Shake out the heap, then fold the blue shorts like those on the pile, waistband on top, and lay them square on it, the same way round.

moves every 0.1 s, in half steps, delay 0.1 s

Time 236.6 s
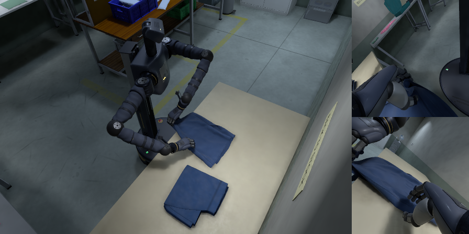C550 R499828456531593521577463552036t515521624i521572625m504572625r487573622l472574609e402750440 L476832514500600500587500549038t515480624i521427625m504426625r487426622l472424609e537742578

Le514570529
Le509574531
Le502580528
Le496582530
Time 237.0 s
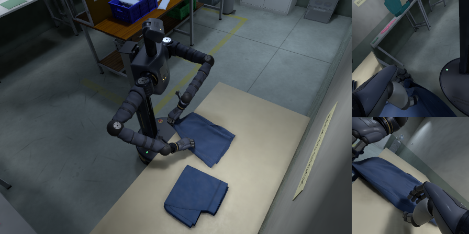C550 R499828456531593521577463552036t515521624i521572625m504572625r487573622l472574609e402750440 L476832514500600500587500549037t515480624i521428625m504427626r487426622l472424609e540758585

Le488586527
L500500500i500499500e480586524
Lm501499500e472586522
Le466584519
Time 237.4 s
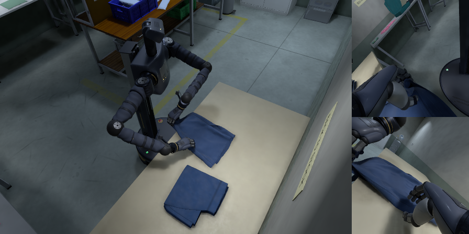C550 R499828456531593521577463552036t515521624i521572625m504572625r487573622l472574609e402750440 L476832514500600500587500549037t515480624i521427625m504427626r487426622l472424609e538777591

Rr500501500l500501500 Lt500501500i500499500r500499500l500499500e459580515
R496496498 L492500497m500499499e468550503
R492492495t500499500i500501500m500501500 L485500493i499498500m500499499e487512491
R489490493 L481500490e495494484
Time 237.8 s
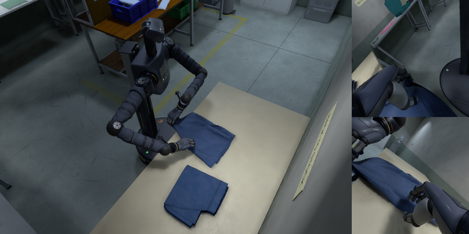C550 R499828456531593521577463552036t515521624i521572625m504572625r487573622l472575609e401750441 L475832514500600500587500549039t515480624i521426625m504426625r487426622l472424609e530792594

R489490493t500498500i500502500m500502500r500501500l500502500 L483500491t500501500m500498500r500499500l500499500
R491484493500502500500 L485490491i500499500
R492474495500504498500t500498500i500502500r500502500l500502500 L487474493t500502500i500498500m500497500r500499500l500499500
R492466497t500498500m500502500r500502500l500502500 L490460497m500498501r500499500l500499500
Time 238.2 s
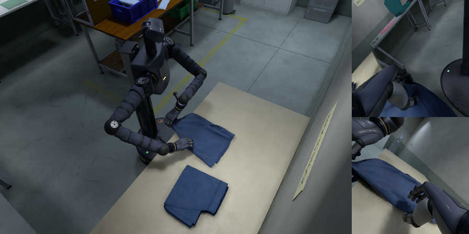C550 R496824454532593521577462551040t515520624i521574625m504574625r487574622l473577609e398750442 L472831511500600500587500549041t514481624i521425625m504425625r487425622l472423609e529791591

R492460495502504498500i500502500 L490452497i500498500m500497501r500499500l500498500
R492456495t501498500i500502500m500502500r500502500l500502500 L490446495l500499500
R494454498500502498500 L492444495t501501500r500499500l500499500e518454479
R494456498500504498500t500497500i500502500m500502500r500502500l500502500 L494448498r500499500e528436482
